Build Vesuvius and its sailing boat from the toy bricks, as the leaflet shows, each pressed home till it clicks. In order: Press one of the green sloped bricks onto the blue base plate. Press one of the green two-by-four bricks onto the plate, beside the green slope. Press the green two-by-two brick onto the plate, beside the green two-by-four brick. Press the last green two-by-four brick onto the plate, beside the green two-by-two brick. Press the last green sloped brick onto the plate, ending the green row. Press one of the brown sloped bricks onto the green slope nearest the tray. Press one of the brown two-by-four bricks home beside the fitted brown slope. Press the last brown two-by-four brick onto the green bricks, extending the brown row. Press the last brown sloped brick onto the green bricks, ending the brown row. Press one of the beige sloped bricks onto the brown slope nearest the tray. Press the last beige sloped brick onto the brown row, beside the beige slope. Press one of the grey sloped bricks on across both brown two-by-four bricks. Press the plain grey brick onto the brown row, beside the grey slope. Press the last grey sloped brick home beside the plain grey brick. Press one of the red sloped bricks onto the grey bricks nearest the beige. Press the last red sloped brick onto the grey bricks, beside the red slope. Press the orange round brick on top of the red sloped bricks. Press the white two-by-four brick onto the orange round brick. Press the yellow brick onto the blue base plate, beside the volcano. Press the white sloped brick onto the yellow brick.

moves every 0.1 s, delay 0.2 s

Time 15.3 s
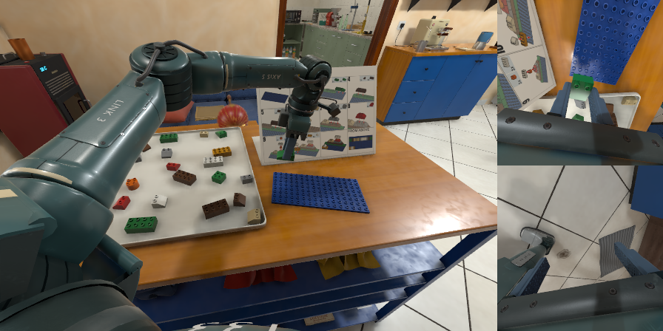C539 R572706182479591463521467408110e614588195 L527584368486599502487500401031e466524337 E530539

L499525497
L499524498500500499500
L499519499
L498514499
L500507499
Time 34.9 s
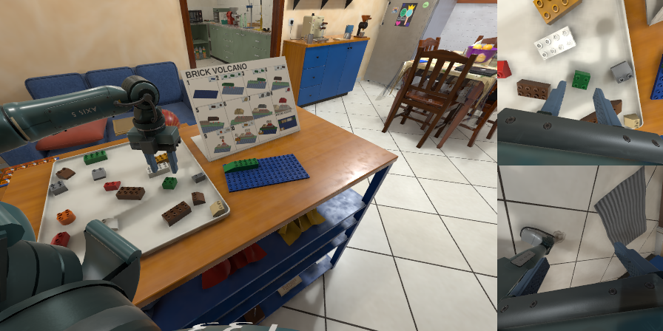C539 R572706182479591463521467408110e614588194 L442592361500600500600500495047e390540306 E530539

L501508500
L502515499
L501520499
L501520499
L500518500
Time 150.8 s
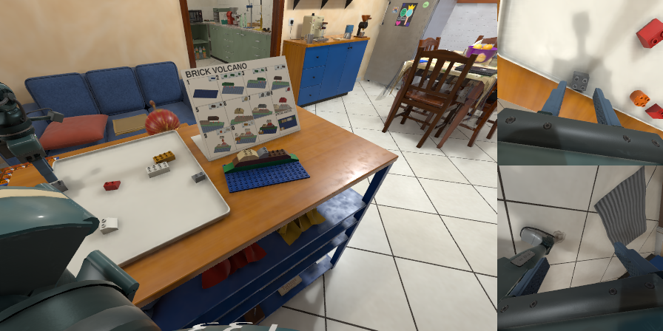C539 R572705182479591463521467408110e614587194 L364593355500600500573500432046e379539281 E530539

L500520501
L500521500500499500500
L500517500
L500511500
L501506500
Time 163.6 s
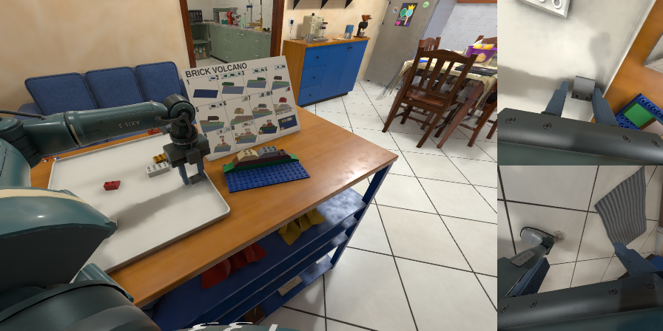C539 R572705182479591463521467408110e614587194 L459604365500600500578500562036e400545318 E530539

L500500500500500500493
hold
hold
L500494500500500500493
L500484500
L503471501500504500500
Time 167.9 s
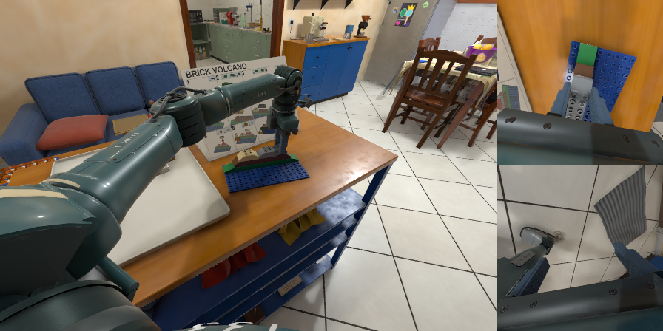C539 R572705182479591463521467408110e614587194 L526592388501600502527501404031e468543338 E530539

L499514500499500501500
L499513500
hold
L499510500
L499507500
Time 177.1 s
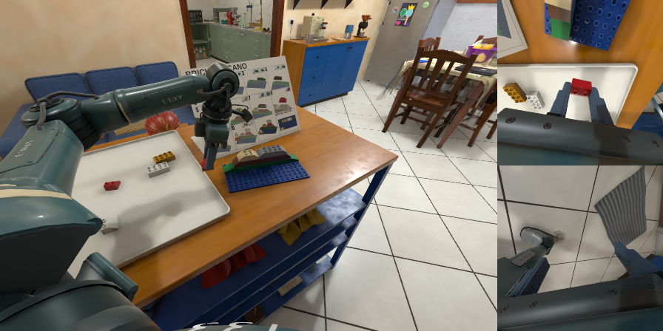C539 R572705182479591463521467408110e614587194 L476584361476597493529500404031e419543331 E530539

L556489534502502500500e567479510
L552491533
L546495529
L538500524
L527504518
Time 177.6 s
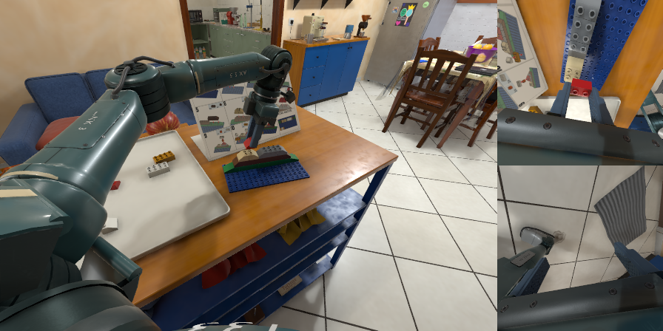C539 R572705182479591463521467408110e614587194 L505578379476597494528501404031e453531339 E530539

L516508511
L507509506
L502506503
hold
hold
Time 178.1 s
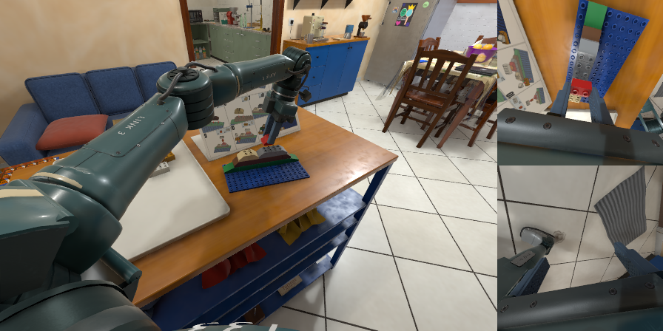C539 R572705182479591463521467408110e614587194 L515581385476597494528501404031e474533336 E530539

L501503501
L501507502500501500500
L501511501
L500512500
L500511500
L500509500
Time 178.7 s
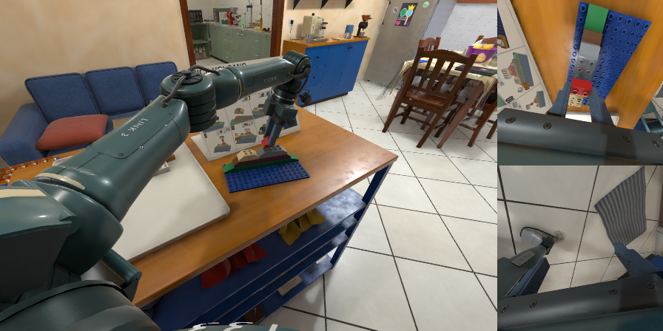C539 R572705182479591463521467408110e614587194 L516584385476597495527502404031e475534336 E530539

L500505500
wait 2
L500502500
L500501500500500499500
L500505500
L500509500
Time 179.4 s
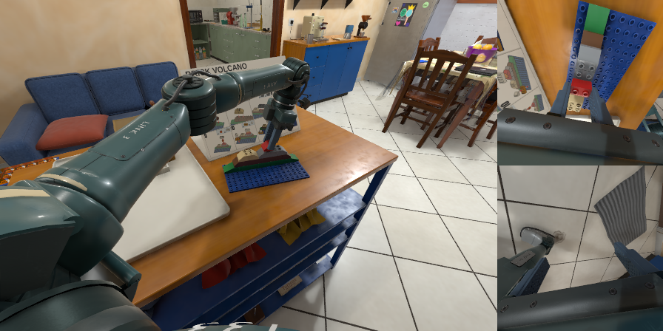C539 R572705182479591463521467408110e614587194 L516586386476597495527502404031e475535336 E530539

L500513499500500499500
L499516499
L499516499
hold
L499512499
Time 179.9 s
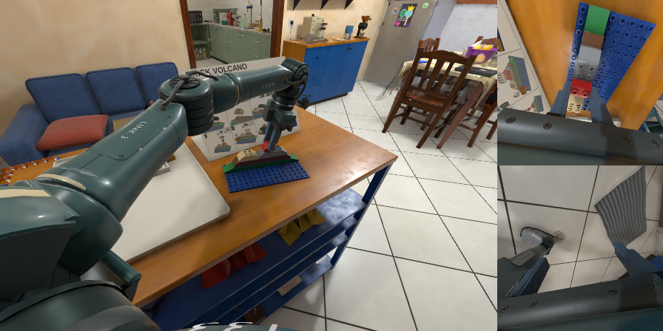C539 R572706182479591463521468408110e614587195 L516587386478597496527502404031e474536337 E530539

L500509499
L500507499499500501500
L500504499
L500504499499500501500
hold
hold
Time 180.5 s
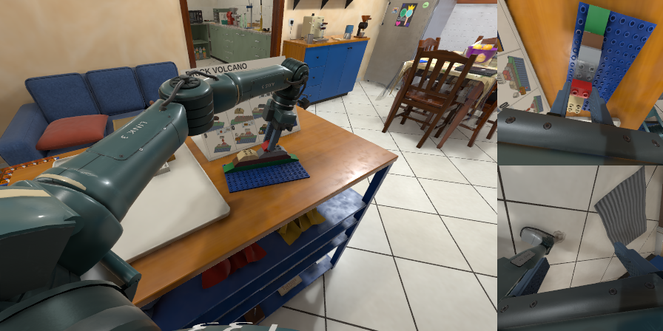C539 R572705182479591463521467408110e614587195 L516587386477597496527502404031e474535337 E530539

L500502500
L500500500
L500499499
L500498499
L500498500
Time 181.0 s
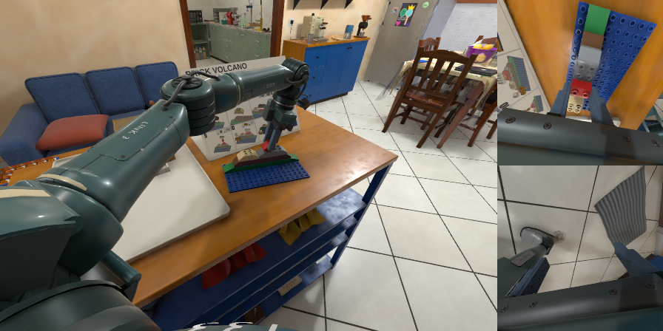C539 R572705182479591463521467408110e614587194 L516587386476597495527501404031e474535336 E530539

hold
hold
hold
L500500499
hold
L499501500
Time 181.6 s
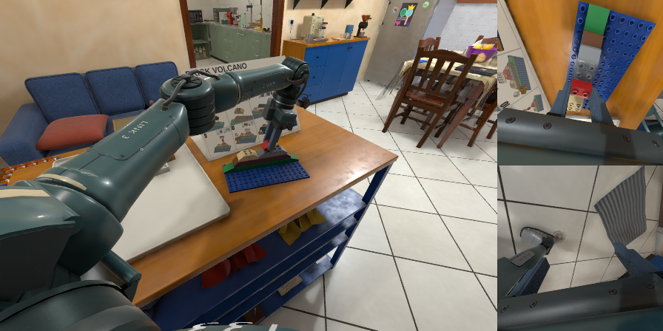C539 R572705182479591463521467408110e614587194 L516586385476597495527501404031e474535336 E530539

L499503500
L499507500
L499510500500500499500
L499514500
L499516500
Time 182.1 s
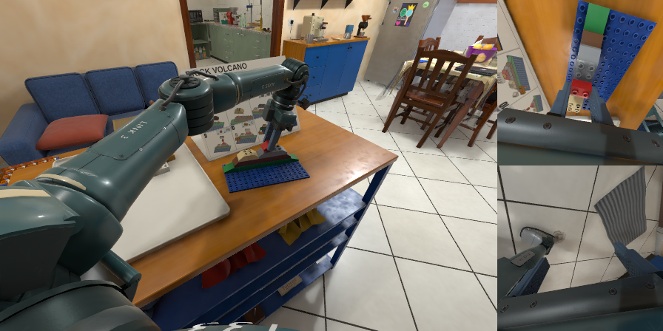C539 R572705182479591463521467408110e614587195 L516587386477597495527502404031e473536337 E530539

L499514500
hold
L499510500
L499507500
L499505500
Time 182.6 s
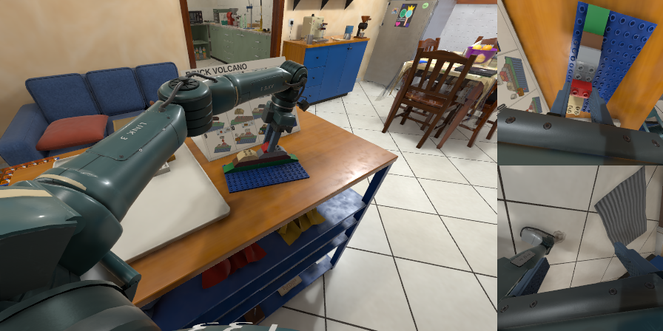C539 R572706182479591463521468408110e614587195 L516588386478597495527502404031e473536337 E530539

L499503500
L500502500
hold
L500502500500500501500
hold
L499502500500500501515
hold
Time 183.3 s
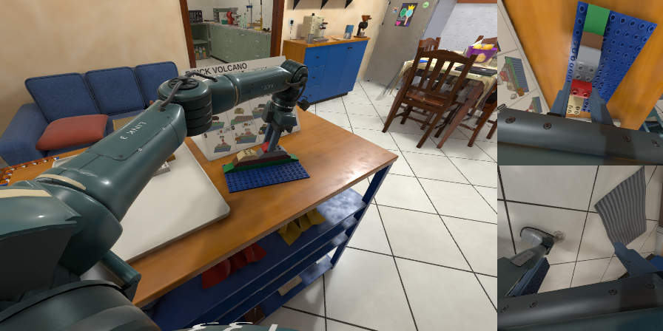C539 R572705182479591463521467408110e614587194 L516588385477597495527502404031e473536337 E530539

hold
L500501500
L500498500
L500489500
L498478500
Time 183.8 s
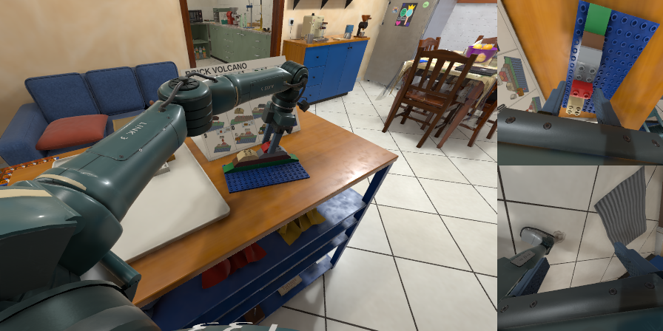C539 R572705182479591463521467408110e614587194 L516589385477597495527502404046e473536337 E530539

L484471496501496499500
L466471492502491499500
L449483489503486499500
L441495487504482498500
L436502485505478498500
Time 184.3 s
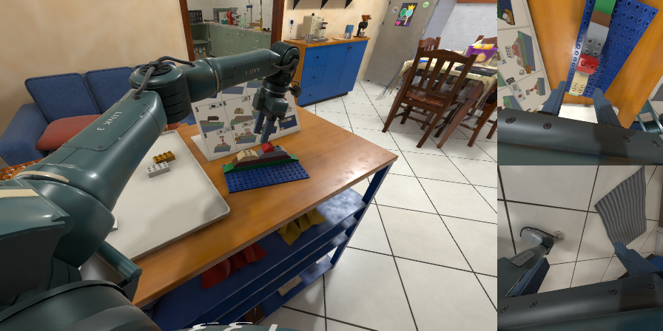C539 R572705182479591463521467408110e614587194 L504577382478598496537504407046e456530339 E530539

L436505485505476497500
L438506485504475497500
L439506485504474497500
L439506485504473497500
L440506486504472497500
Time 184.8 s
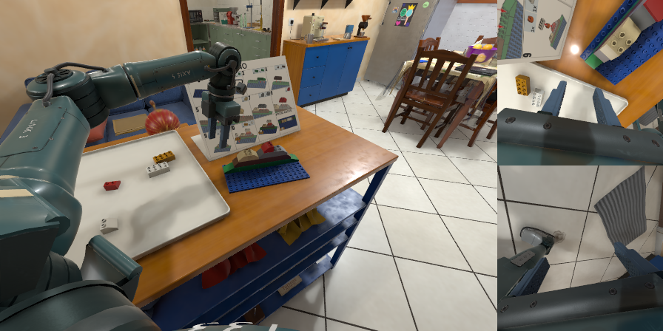C539 R572705182479591463521467408110e614587194 L471579375485599497572509432046e420533331 E530539

L440506486504472497500
L440506486503472497500
L440506486503473497500
L439506486502474497500
L439505485502476497500
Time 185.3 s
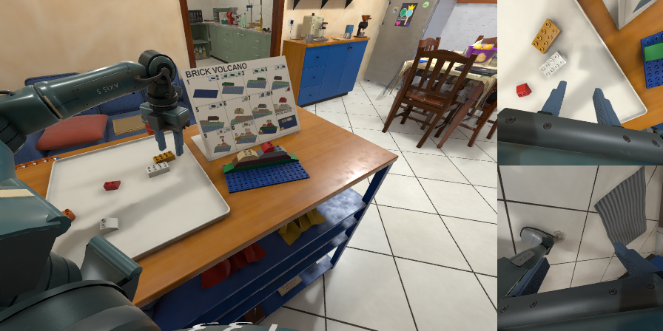C539 R572705182479591463521467408110e614587194 L443582368492600498595507471046e399537316 E530539

L440506486502477497500
L443508487501481498500e481509463
L448510488500484498500e486509468
L458513490500488499500e490508475
L469516492500492499500
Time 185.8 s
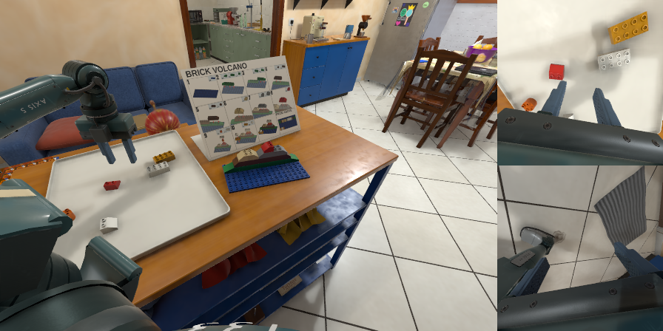C539 R572705182479591463521467408110e614587194 L409586360499600500599501514046e382543291 E530539

L481517495500496500500
L491514498500498500500
L497508500
hold
hold
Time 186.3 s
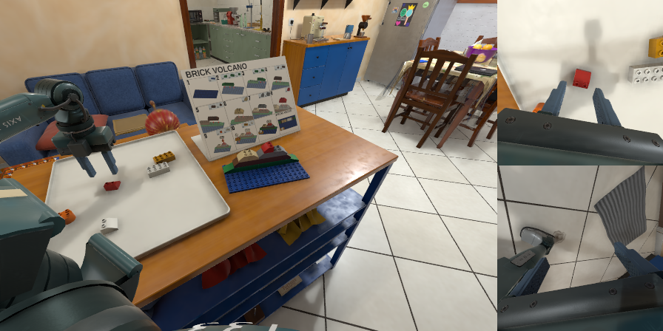C539 R572706182479591463521467408110e614587194 L400593358500600500597500522046e380544286 E530539

hold
L502508500
L503515500
L502520499
L501520499
L500517499
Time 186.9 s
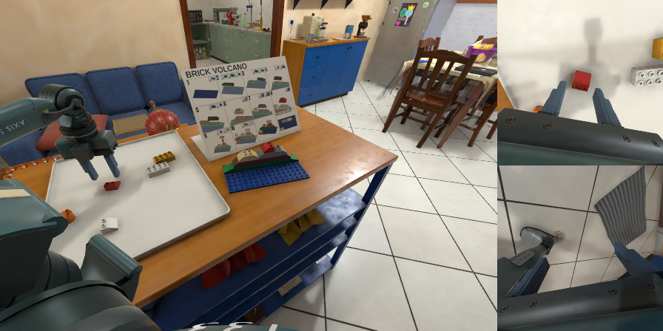C539 R572706182479591463521467408110e614587194 L400596358500600499598500522046e380544286 E530539

L500512500
L500506500
hold
L500500500
hold
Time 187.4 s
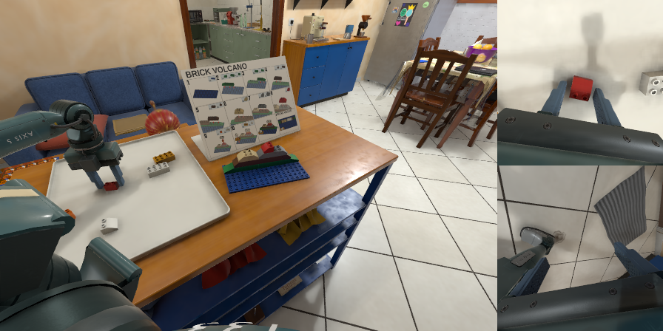C539 R572706182479591463521467408110e614587194 L401604358500600500598500522046e380544286 E530539

L500500500500501500493
hold
L500500500500500500493
L500500500500500500493
L500500500500500500493
L500500500500500500493
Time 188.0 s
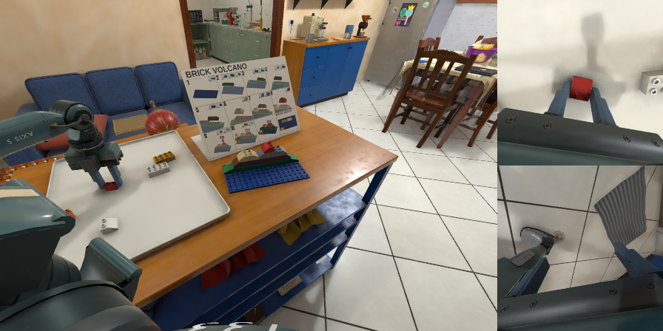C539 R572706182479591463521467408110e614587194 L401604358500600500598500522032e380544286 E530539

hold
L500500500500500500493
L500498500
L500489500
L501477501
L506462502500504500500e501501503
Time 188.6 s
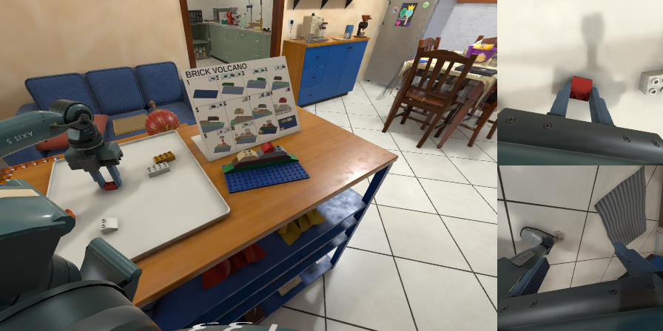C539 R572705182479591463521467408110e614587194 L401602358500600500598500521031e380544285 E530539

L514453504500508500500e504502511
L530456508500512500500
L545465511500515500500
L557478514500519500500
L561488514500521500500
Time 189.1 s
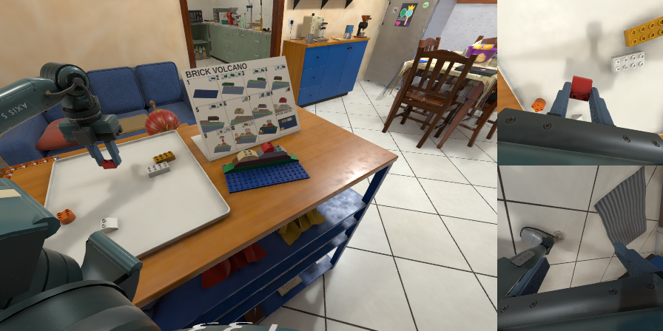C539 R572705182479591463521467408110e614587194 L409583360500600500600500509031e381544290 E530539

L562495514500522500500
L561497514500523499500
L561497515500524499500
L561497515501524499500
L561498514501525499500
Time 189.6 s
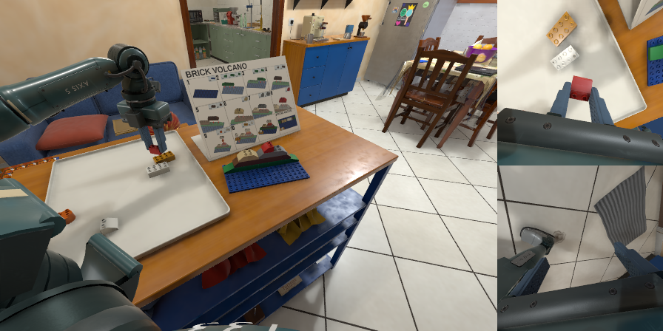C539 R572705182479591463521467408110e614587194 L444577368500600500594500465031e395538313 E530539

L560497514501525499500e538489531
L560497515501525500500
L560497515501524500500
L561498515500524500500
L562497515500523499500
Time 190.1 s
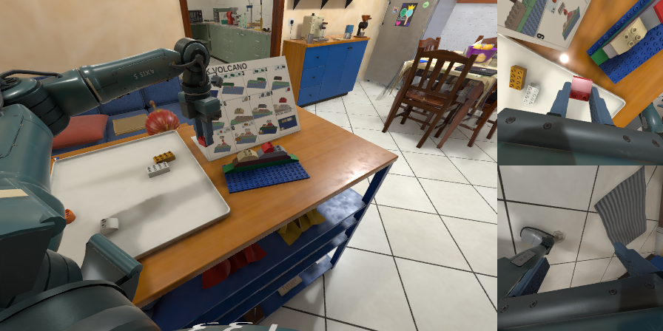C539 R572705182479591463521467408110e614587194 L473576375500600501572501431031e412533327 E530539

L562497514501521499500
L562497514501520500500
L558499514501517500500
L552503513501513500500
L541508511501510499500
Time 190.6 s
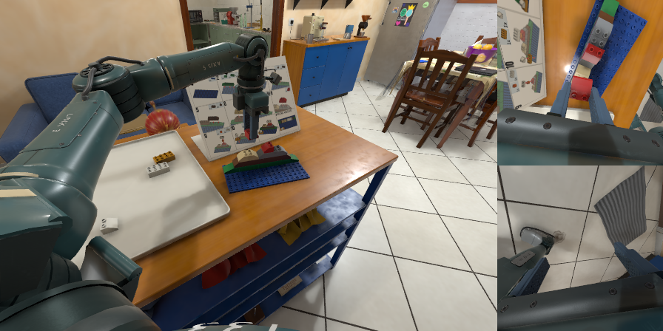C539 R572705182479591463521467408110e614587194 L508575383501600501538500407031e448531338 E530539

L531512508501507500500
L518514505501503500500
L509513503501501500500
L502508502
hold
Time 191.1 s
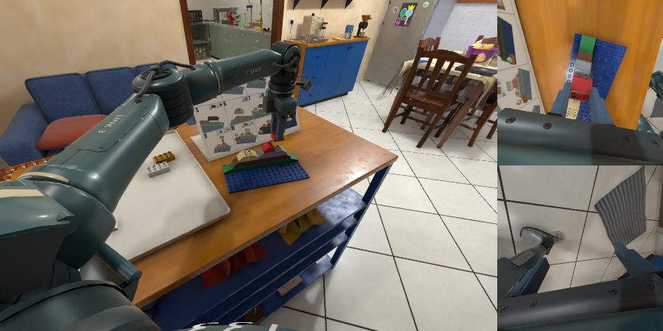C539 R572705182479591463521467408110e614587194 L522580387501600502527501404031e464532338 E530539

hold
hold
L500503500
L500506499
L500509499
L500510500
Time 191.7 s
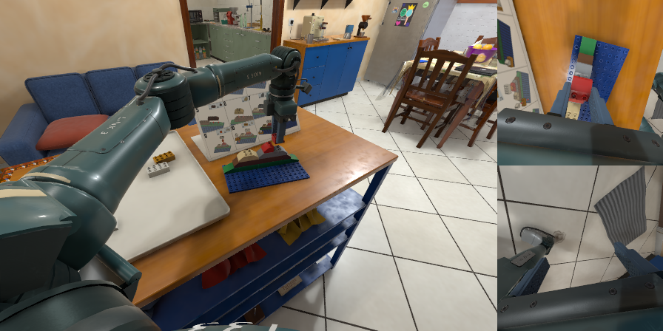C539 R572705182479591463521467408110e614587194 L523582387501600502527502404031e464534338 E530539

L499510500
L499508500
L498507499
L499506499
L499504500
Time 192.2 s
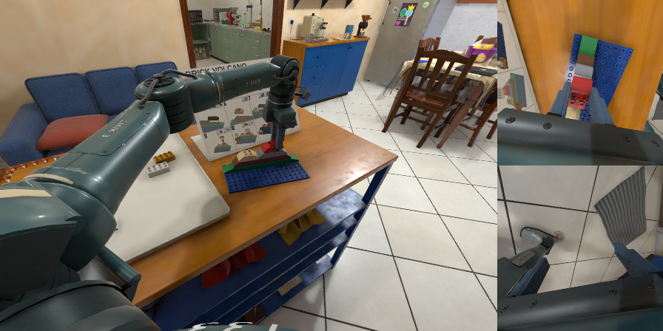C539 R572705182479591463521467408110e614587194 L522587387501600502527502404031e463536339 E530539

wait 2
L500505500
L500509500
L500512500499500500500
L500515500
hold
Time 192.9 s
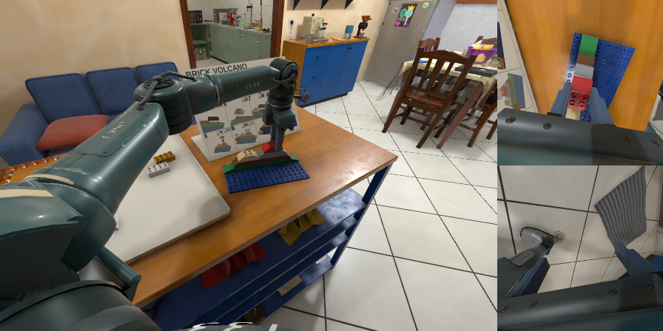C539 R572706182479591463521467408110e614587195 L522588387501600502527502404031e463537339 E530539

hold
L500510500
L500507500
L500504500
L500502500
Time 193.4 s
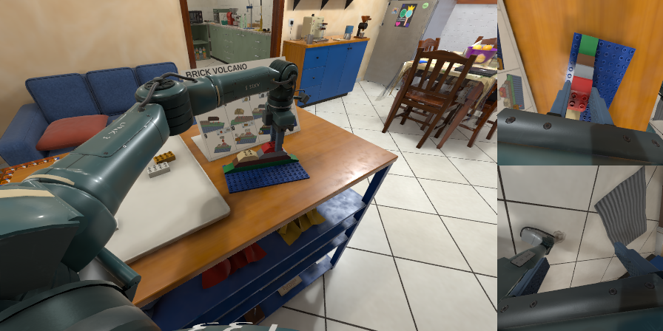C539 R572706182479591463521468408110e614588195 L522588387501600502527502404031e463537339 E530539

hold
L500502500500500500500
hold
hold
L500502500500500500515
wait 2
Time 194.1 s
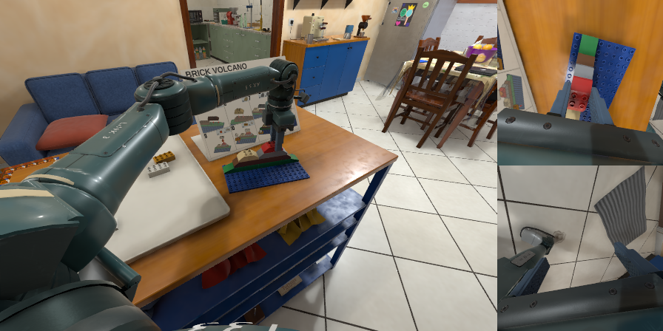C539 R572705182479591463521467408110e614587194 L522589387501600502527501404035e463537339 E530539

hold
L500497500
L500488500
L497477499
L483471492500499500500
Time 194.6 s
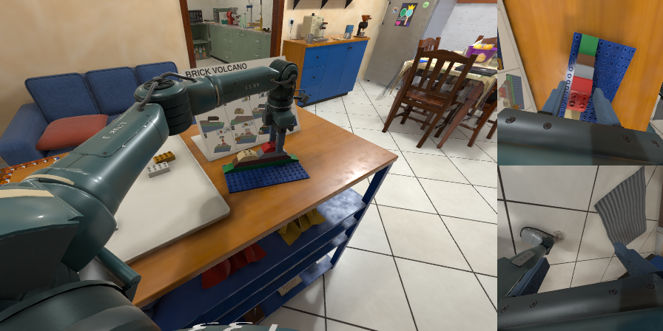C539 R572705182479591463521467408110e614587194 L522587387501600502527501404046e463536339 E530539

L465472485500497500500
L448482479499495500500e437491497
L439494475499495500500e429496491
L435503472499494500500
L435505472499494501500
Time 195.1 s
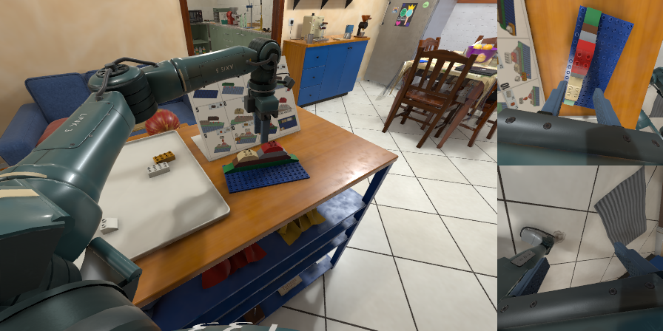C539 R572705182479591463521467408110e614587194 L503576379501600502532502405046e439531337 E530539

L435505472499493501500
L436505472499492500500
L436505472499492500500
L436506473498492501500
L435506473498492501500
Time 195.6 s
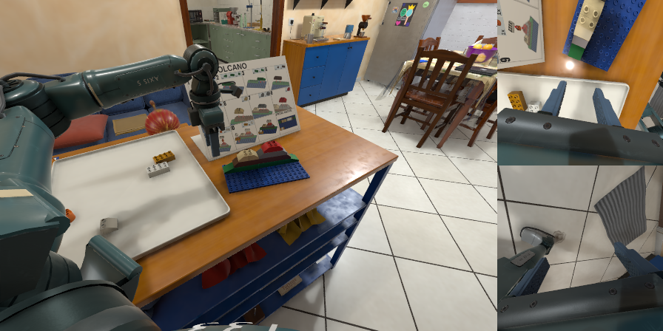C539 R572705182479591463521467408110e614587194 L473578366501600502543501410046e412534327 E530539

L436506472499492501500
L435505472499492501500
L435505472499492500500
L436505473499492500500e473513443
L436505473499492501500e479515444
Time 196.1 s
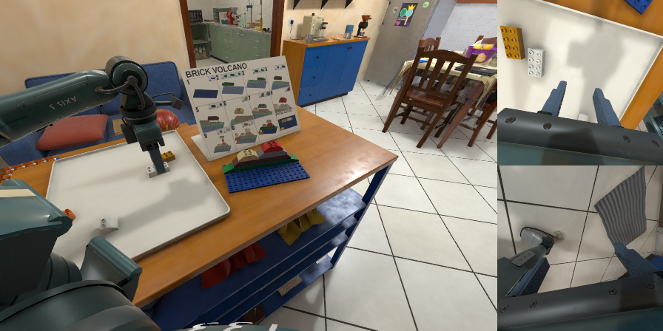C539 R572705182479591463521467408110e614587194 L436582350501600501556500417046e384541296 E530539

L437505473499493501500e484512444
L437506473499494500500e488496444
L440507474499495501500e492489447
L446508477500496501500
L457512482500497501500
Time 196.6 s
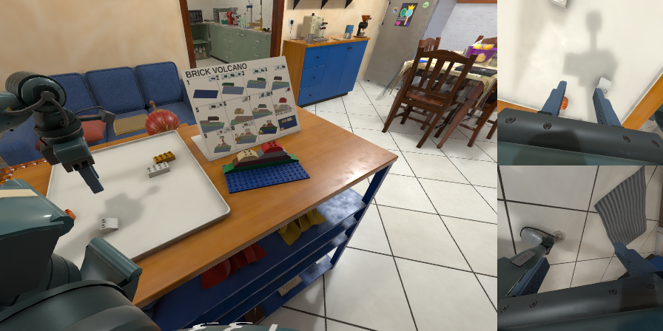C539 R572705182479591463521467408110e614587194 L403585336501600500566499425046e376543267 E530539

L468517486500497500500
L481517492
L490514496
L497508499
L499503500
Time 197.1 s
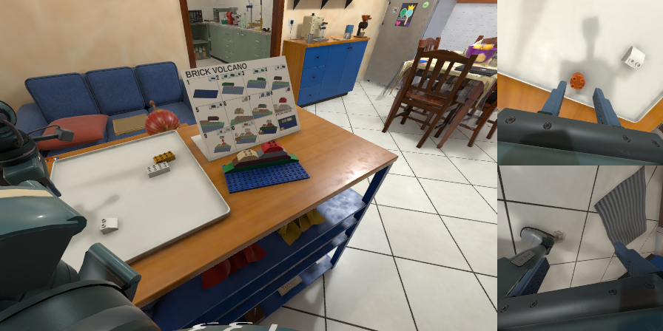C539 R572705182479591463521467408110e614587194 L389592329501600500569500427046e376543255 E530539

hold
L500500500
L500501500
L499508500
L497515499e500503498
L497520499e501505500
L498520500e500504499
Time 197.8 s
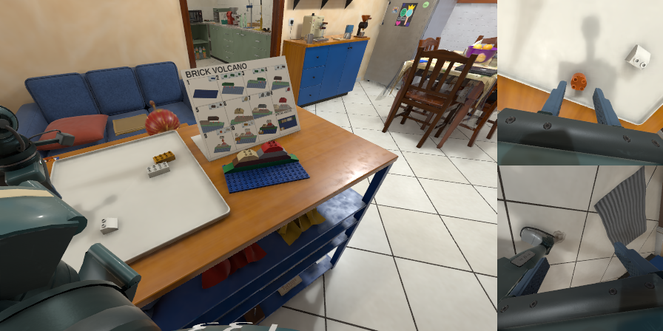C539 R572705182479591463521467408110e614587194 L388595329500600500569500427046e376543255 E530539

L500517501e500500500
L500513499e500503499
L500505500
hold
hold
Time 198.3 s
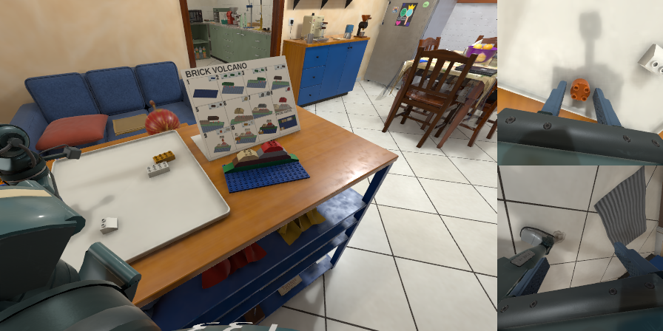C539 R572705182479591463521467408110e614587194 L387604329500600500569500427046e376545255 E530539

hold
L500500500500499500493
hold
L500500500500500500493
hold
L500500500500500500493
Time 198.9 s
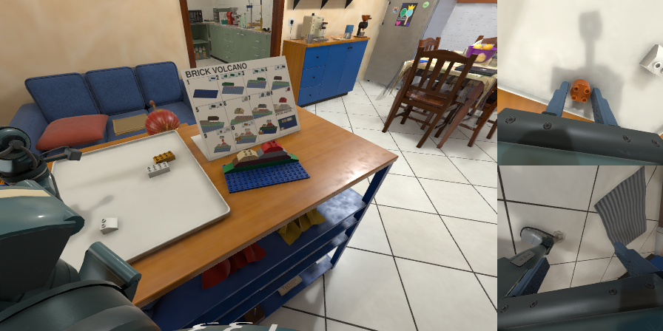C539 R572705182479591463521467408110e614587194 L387604329500600500570500428035e377545255 E530539

hold
L500500500500500500493
hold
L500494500500500500493
L500483500
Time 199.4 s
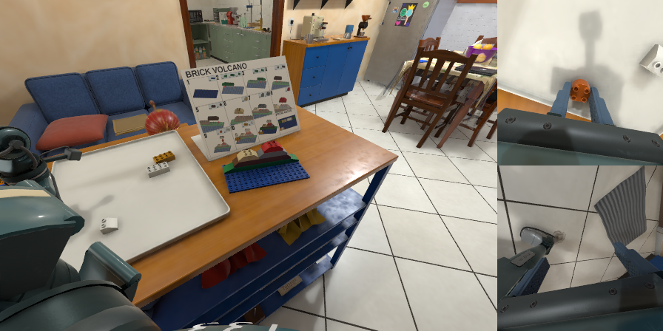C539 R572705182479591463521467408110e614587194 L387604329500600500569500428031e377545255 E530539

L503469501500501500500
L509456504e499496507
L520453509500503500500e498490517
Re500499500 L536458516499504500500e499487529
L549470521499505500500e501493542
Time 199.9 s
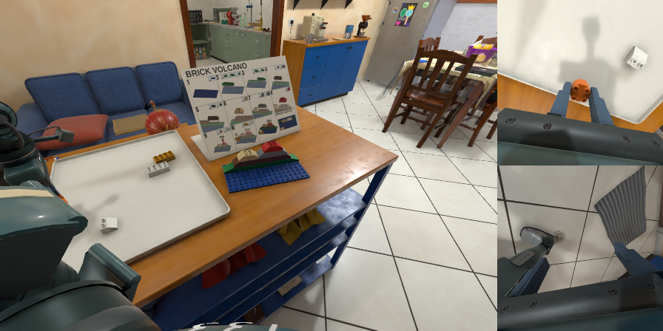C539 R572705182479591463521467408110e614587194 L391586331501600501568500427031e376541257 E530539

L557483525500506500500e504500549
L560491526500506500500e507500552
L561495526500507500500e512498555
L561496526500507499500e516499555
L560496526501507499500
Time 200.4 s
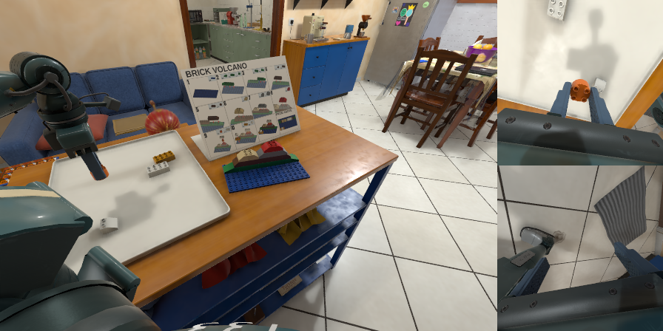C539 R572705182479591463521467408110e614587194 L420577343500600500560500420031e379540283 E530539

L561495526501507499500
L560495525501508499500
L560496525501508499500
L560496526501508500500
L560496526501507500500
